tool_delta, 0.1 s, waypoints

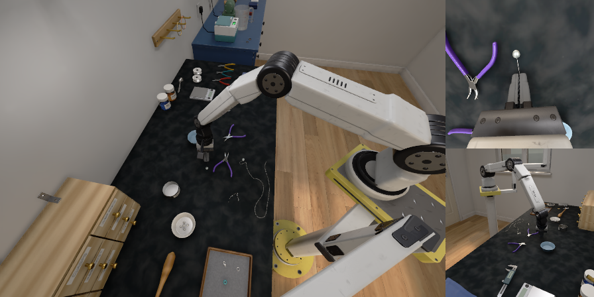R -73 659 394, 1 95 -32, -100 -1 -6, 1. Camera 1435, 0 83 56, 100 0 0

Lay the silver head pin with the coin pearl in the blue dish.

R505499502500500500499
